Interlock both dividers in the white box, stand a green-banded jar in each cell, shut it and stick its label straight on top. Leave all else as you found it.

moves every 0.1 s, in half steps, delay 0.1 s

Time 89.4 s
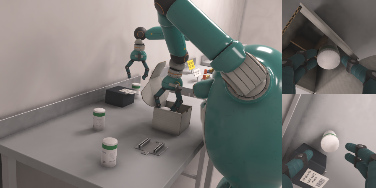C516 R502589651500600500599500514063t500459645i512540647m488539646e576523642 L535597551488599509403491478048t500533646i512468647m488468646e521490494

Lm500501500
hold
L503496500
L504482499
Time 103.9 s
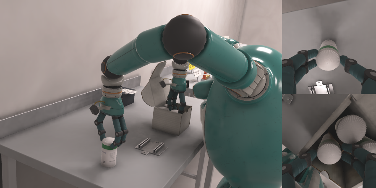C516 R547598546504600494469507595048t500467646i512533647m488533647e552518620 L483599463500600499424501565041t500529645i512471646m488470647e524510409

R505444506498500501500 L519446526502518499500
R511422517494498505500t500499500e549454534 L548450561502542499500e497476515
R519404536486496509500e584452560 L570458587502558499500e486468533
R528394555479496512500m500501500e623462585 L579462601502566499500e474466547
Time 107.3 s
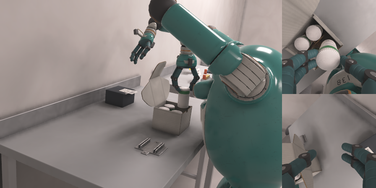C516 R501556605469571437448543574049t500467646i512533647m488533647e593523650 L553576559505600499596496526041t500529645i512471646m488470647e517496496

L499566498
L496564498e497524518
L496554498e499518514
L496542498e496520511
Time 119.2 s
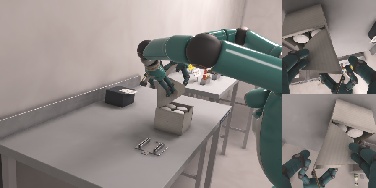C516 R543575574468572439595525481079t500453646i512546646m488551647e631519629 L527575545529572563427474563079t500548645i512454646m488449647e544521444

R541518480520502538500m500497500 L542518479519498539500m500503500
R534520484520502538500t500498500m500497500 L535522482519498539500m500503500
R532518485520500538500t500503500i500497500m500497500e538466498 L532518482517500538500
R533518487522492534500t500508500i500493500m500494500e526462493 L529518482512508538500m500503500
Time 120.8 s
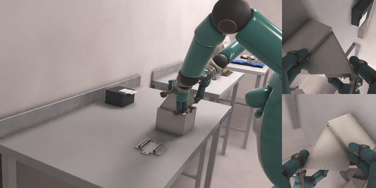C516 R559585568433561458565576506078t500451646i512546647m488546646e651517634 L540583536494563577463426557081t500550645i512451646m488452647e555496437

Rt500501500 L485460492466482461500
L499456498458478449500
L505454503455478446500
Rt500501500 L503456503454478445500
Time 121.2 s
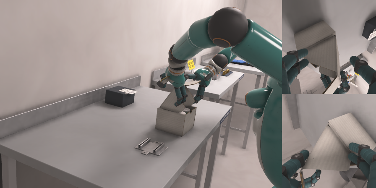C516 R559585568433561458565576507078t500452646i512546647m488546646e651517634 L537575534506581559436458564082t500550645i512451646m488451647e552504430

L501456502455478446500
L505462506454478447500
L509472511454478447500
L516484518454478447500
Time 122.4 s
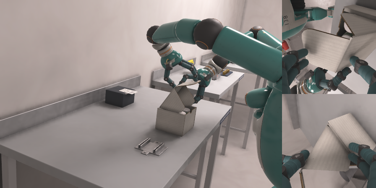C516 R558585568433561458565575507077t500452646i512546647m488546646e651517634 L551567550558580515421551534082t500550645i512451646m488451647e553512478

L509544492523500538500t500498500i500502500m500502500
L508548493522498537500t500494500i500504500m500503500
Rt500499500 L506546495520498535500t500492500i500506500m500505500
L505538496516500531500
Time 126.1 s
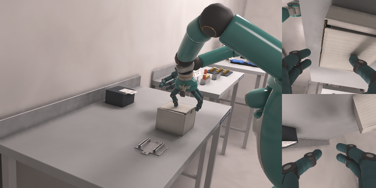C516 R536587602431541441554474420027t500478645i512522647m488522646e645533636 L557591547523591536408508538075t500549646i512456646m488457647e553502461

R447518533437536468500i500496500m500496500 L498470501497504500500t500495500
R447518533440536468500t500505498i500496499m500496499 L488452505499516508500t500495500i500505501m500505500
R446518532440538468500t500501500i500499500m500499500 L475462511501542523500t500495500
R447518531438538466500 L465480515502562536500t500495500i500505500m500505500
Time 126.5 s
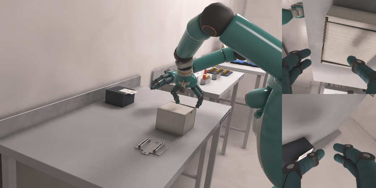C516 R524590610424532444520429433016t500483645i512516646m488516646e635539634 L557586547523591534410507543070t500544646i512458646m488457647e553500461

R447518531438536466500 L459490517502568541500t500495500i500505500m500505500
R450514531444534469500 L459490517502568541500t500495500i500505500m500505500
R460512524455528476500 L459492514502568541500t500495500i500505500m500505500
R472508517469520482500 L461492513503568543500t500495500i500505500m500505500e508494515
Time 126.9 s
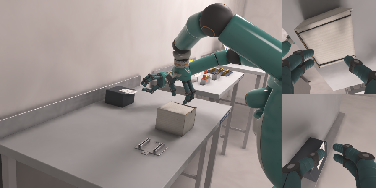C516 R512594617417528451485405471015t500483646i512516647m488516646e626544630 L548583550510596526442485580057t500538646i512464647m488464647e554501466

R487504506485510492500 L461492513503568543500t500495500i500505500m500505500
L461490516503568543500t500495500i500505500m500505500
L462492515502566541500t500495500i500505500m500505500
L462494512502562538500t500494500i500505500m500505500
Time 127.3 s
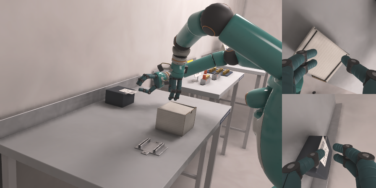C516 R508595619415527455476404487015t500483646i512516647m488516646e623546628 L539581553493596527497473596046t500532646i512469647m488469647e555501468

L470494508501552531500t500494500i500505500m500505500
L480496507501536523500t500494500i500505500m500505500
L490498504502516511500t500494500i500505500m500505500
Lt500494500i500505500m500505500
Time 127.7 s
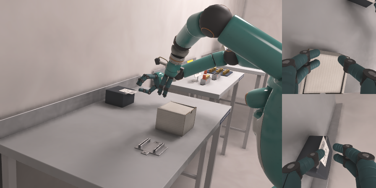C516 R508595619415527455476404487015t500483646i512516647m488516646e623546628 L532579556481593532540477589033t500525646i512475647m488475647e554502467

L500500500500500500500t500494500i500505500m500505500
Lt500494500i500505500m500505500
Lt500494500i500505500m500505500
Lt500494500i500505500m500505500
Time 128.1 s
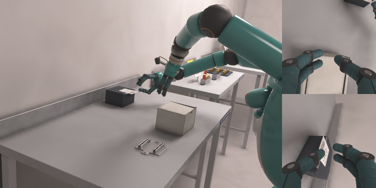C516 R508595619415527455476404487015t500483646i512516647m488516646e623546628 L531579556481592533542478588020t500518646i512481647m488481647e554502467

Lt500495500i500505500m500505500
Li500506500m500506500
R500502500 Lt500497499i500502499m500502499
R500516500 Lt500499500i500502500m500502500
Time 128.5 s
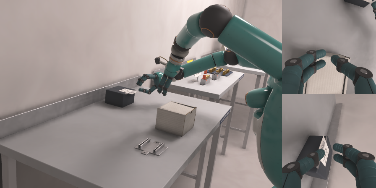C516 R508595619415527455476404487015t500483646i512516647m488516646e623546628 L531579556481592533542478588008t500512646i512487647m488487647e554502467

R499536498 Li500502500m500502500
R489538494
R479530489
R473516484
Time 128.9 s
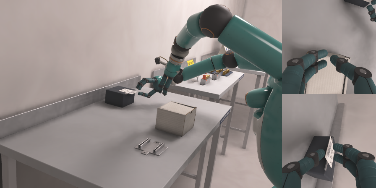C516 R508601619415528455476404487016t500483646i512516647m488516646e621550626 L531579556481592533541478588004t500511646i512489647m488489647e554502467

R471508483t500503500i500498500m500498500
R479502489t500505500i500495500m500496500
R492500497t500505500m500496500
Rt500505500i500495500m500496500 L500500500
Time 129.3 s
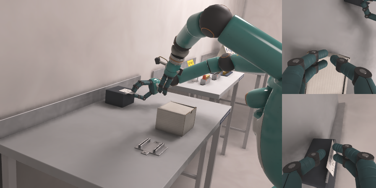C516 R502603616415527455476404487011t500486646i512514647m488515646e616553622 L531579556481592533541478588004t500511646i512490647m488490647e554502467

Rt500505500i500495500m500496500
Rt500505500i500495500m500496500
Rt500505500i500495500m500496500
Ri500499500m500495500
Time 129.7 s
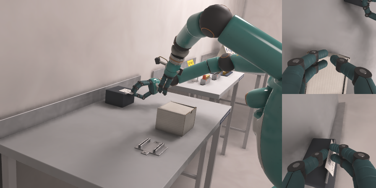C516 R502603616415527455476404487000t500492646i512508647m488510646e615553622 L531579556481592533542478588004t500511646i512490647m488490647e554502467

Rt500509495i500492496m500493497
Rt500520487i500483491m500485492
Rt500530479i500475486m500477487
R498490501t500528481i500477487m500478488
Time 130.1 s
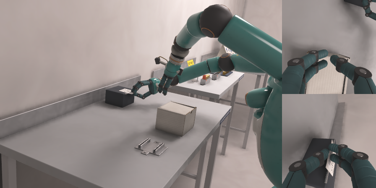C516 R502603616415527455476404487000t500494645i512507646m488508646e615553622 L531579556481592533541477588004t500511646i512490647m488490647e554502467

R497474503t500528481i500477487e497474503
R495458504
R495450504m500481489
R506450495
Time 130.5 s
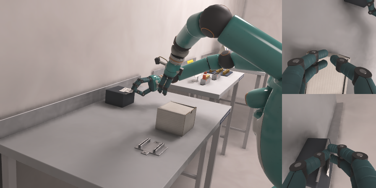C516 R501597616415527455476404487000t500497644i512504645m488505645e615549622 L531579556481592533541477588004t500511646i512490647m488490647e554502467

R515446481497500497500t500524483m500481489
R538458459493500495500
R559476434490500495500t500524484m500480489
R575486418488500495500
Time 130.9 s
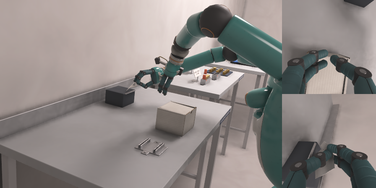C516 R505587611415528455474404489000t500498643i512504645m488505645e622539627 L531579556481592533542477588004t500511646i512490647m488490647e554502467

R582488412486500493500i500478488
R584488408485500492500t500523485
R584488405485500492500
R583488406486498493500
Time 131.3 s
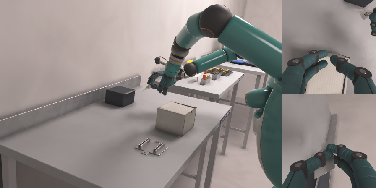C516 R522584593416528453469405499000t500498643i512504645m488505645e638538635 L531579556481592533542477588004t500511646i512490647m488490647e554502467

R581490410486498493500i500478487
R582490412486498493500
R585490412486500493500i500479488
R582494415486500493500
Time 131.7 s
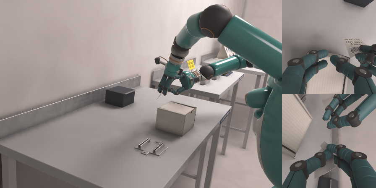C516 R541582573418528450464407508000t500498643i512504645m488505645e652550638 L531579556481592533542477588004t500511646i512490647m488490647e554502467

R573502420486500493500
R546506431490500495500
R500510449e473552481
R477508467e461532483
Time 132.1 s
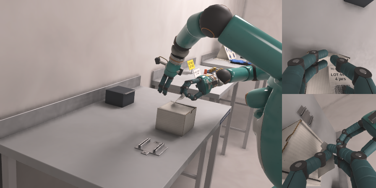C516 R556582556419527448459410517000t500498643i512504645m488505645e659567636 L531579556481592533542477588004t500511646i512490647m488490647e554502467

R483504483m500480488e476514491
Re493504498
R501500502498500501500
hold
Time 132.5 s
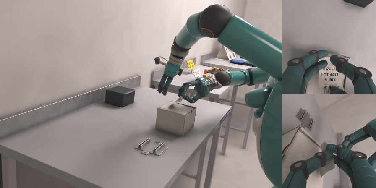C516 R553583551419527448459410517000t500498643i512504645m488505645e654572633 L531579556481592533541478588004t500511646i512490647m488490647e554502467

hold
R500512500 L517516507
R503522500 L534532515
R506526500 L543538518500502500500
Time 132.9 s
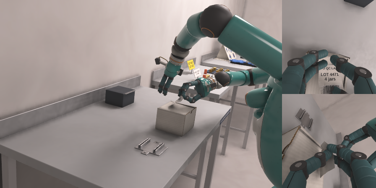C516 R553583551419526448460410517000t500498643i512504645m488505645e654572633 L533580556481592533541477588004t500511646i512490647m488490647e554502467

R504522499 L539534517e510498526
R502514499 L524522509
Rt500523486m500479488
hold
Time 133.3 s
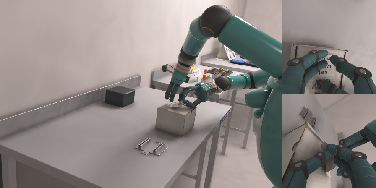C516 R554588551419526448460410518000t500498643i512504645m488505645e656576632 L540587560481592533542477588004t500511646i512490647m488490647e556502473

hold
R505500496502506499500i500478487 L500506500
R506500495500514500500t500523485 L502510499
L503516497
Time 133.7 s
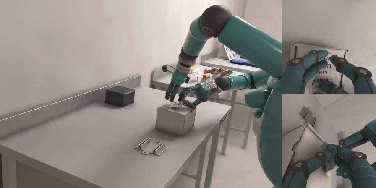C516 R554588551418527449460410518000t500498643i512504646m488505645e656577632 L540588560481592533542477588004t500511646i512490647m488490647e556502473

R501500502500504500500 L503520497
L503522500
R500500500 L501520502
L501516502
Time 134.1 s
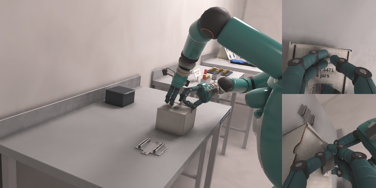C516 R554588551416527453461410520000t500498643i512504646m488505645e657581630 L541591559481592533542477588003t500511646i512490647m488491646e555503473

Lm500497502
Lm500496503
Rt500522486i500477486 Lm500495504
Rt500517490i500482490m500484492 Lm500494505
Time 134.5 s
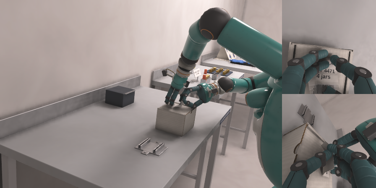C516 R554588551416527454461410520000t500498643i512504646m488504645e657581630 L541592559481592533542478588002t500511646i512490647m488494644e555504473

R496494501500498500500t500506497i500494497m500494497 L501514504m500493505
R495488504500496500500t500499500i500501500m500501500 L501518504m500492505
R500488503500494500500t500498500i500502500m500502500 Lm500491505
R506490498500494500500t500497500i500504500m500504500 Lm500489506
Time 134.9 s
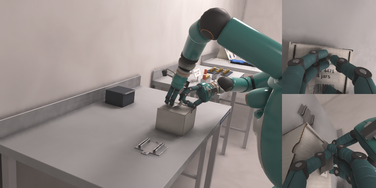C516 R554588552416527453460410520000t500497644i512505646m488505645e657580631 L541592559481592533542477588001t500511646i512490647m488495644e555504474

R510492494498494501500t500496500i500505500m500504500 Lm500487507
R515492490498494501500t500490501i500511501m500508501 Lm500486507
R518494490t500488501i500513501m500506501 Lm500483507
R515496490t500491501i500507501 Lm500482508
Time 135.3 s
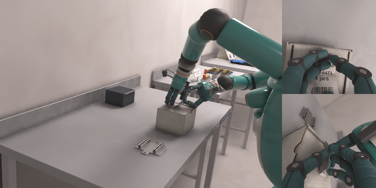C516 R556587551418527450459410518003t500489645i512509646m488510645e657577632 L541592559481592533542477588000t500511646i512490647m488497644e555504474

R515496490t500496500i500502500m500502501 Lm500480508
R518496487i500499500 Lm500479508
R522494486t500502499 Lm500478508
R522494486t500504499m500501500 Lm500476508
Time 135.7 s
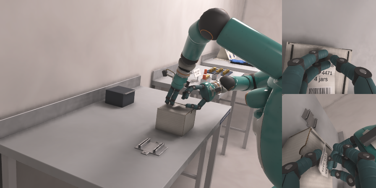C516 R558587550418527450460410518020t500478646i512516646m488514646e659578631 L541592560481592534542477588001t500511646i512490647m488496644e555504474

Rt500504499 Lm500476507
R502502499t500504499 Lm500475507
Rt500503499 Lm500474507
Rt500503500 Lm500473507
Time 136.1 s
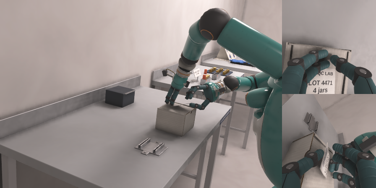C516 R561586548418527449460410518016t500482645i512515646m488515647e660579631 L541592560481592534542476587001t500511646i512490647m488495645e555504474

Lm500473507
Lm500472508
Lm500471508
L498514494
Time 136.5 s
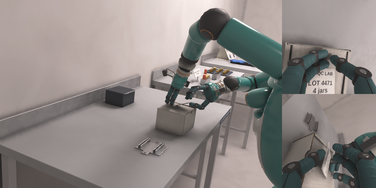C516 R562586548418527449459410518013t500485645i512515646m488515647e660579631 L541592560481592534542476587002t500511646i512490647m488494645e555504474

R494500502503498500500 L498500494492506499500m500470507
R491500505506496500500t500499500e488474511 L496486493486512502500m500470507
R488502505507496499500 L495484494481518503500m500473505
R487502503509494498500 L496488498476524503500m500484503
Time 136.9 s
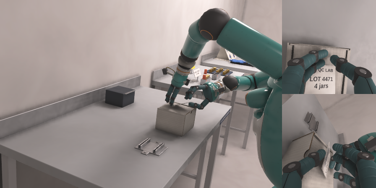C516 R561586548419528449459410516013t500485645i512515646m488515647e659577632 L541590560482594530546481587009t500511646i512490647m488480650e555504474

R484502506510494496500 L498490501474526504500m500499500
R484504509511494498500 L501492502474526504500m500519496
R484506509511492498500 L501498502474526501500m500523495
R483504507513492497500 L500502500474526501500m500518495
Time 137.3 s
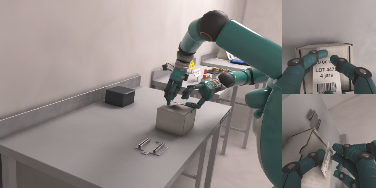C516 R557587549421533448458410507014t500484645i512515646m488515647e654570634 L540587559484598515562498579013t500511646i512490647m488471652e557506480

R481504509513492497500t500499501 L500506500476526503500m500510497
R483504507513492497500 L500506500479524503500
R490502506 L500504500486514502500
hold
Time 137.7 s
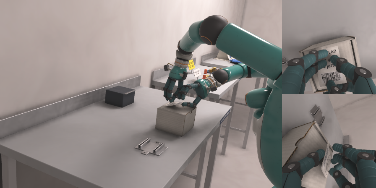C516 R554588551425539446456410496015t500483646i512515646m488515647e649561636 L541588558484599500575512565004t500511646i512490647m488489647e559509488

R500502500 L500502500
hold
Rt500501499
hold
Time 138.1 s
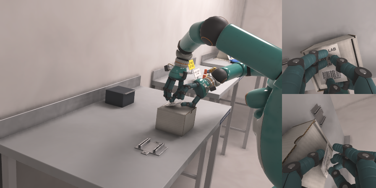C516 R553588551426540446455411495015t500483646i512515646m488515647e649560636 L541588558484599498576514563004t500511646i512490647m488490647e560510489

L498502501
hold
hold
L500502500
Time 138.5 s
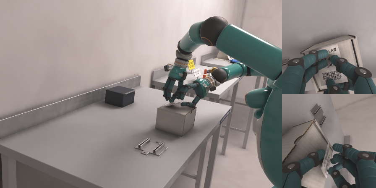C516 R553588551426540446455411495014t500484645i512515646m488515647e649560636 L540588559484599498576514563004t500511646i512490647m488490647e560510489

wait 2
L500510500
L500522497
L502526496
L502520496
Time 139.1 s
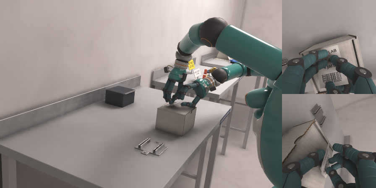C516 R553588551426540446455411495014t500484645i512515646m488515647e649560636 L540591558484599498576514563004t500511646i512490647m488490647e559511489

L500520497t500501500
L500524497
Rt500501500 L499524496t500503501
L499524496
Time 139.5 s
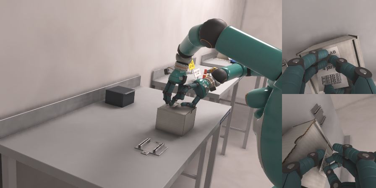C516 R553588551426540446455411495015t500483646i512515646m488515647e649560636 L541592559483599499576514563002t500509644i512490647m488489646e559512489

hold
Li500501500
Lt500499500i500504499m500503499
R505498496 Lt500495498i500507497m500506498
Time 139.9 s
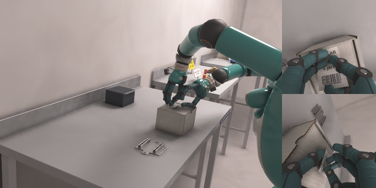C516 R553588551426540446455411495015t500483646i512515646m488515647e649560636 L541592559484599499576514563002t500509644i512490647m488489646e559512489

R513498491 Lt500493497i500507497m500508497
R521498487t500502499
R525496483t500503499 Lt500498500m500504500
R523498487t500501500 Lt500498500m500504500
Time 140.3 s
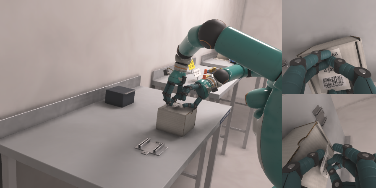C516 R556588550426540446455411495014t500483646i512515646m488515647e650561636 L540593558483599498576514563000t500504641i512496644m488493644e559512489

R519498488 Li500503499
R513500491t500499500 Li500502499
Lt500499500m500503500
Lt500500501i500501500
